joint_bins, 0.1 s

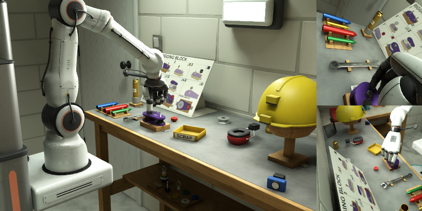R joints 1 1 124 34 43 -88, 539 103 57, -2 0 -100, 72 70 -1, 13, tips 24 42 154, 25 91 156, 9 62 105, -14 57 94, -30 55 85. Torso joints 457. Base. Camera -511 -1127 533, 64 72 -26, 74 -67 -1

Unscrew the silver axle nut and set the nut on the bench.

123 124 133 120 113 160 26 128 128 128 128 128 128 128 128 128 128 128 128 128 128 128 128 128 128 128
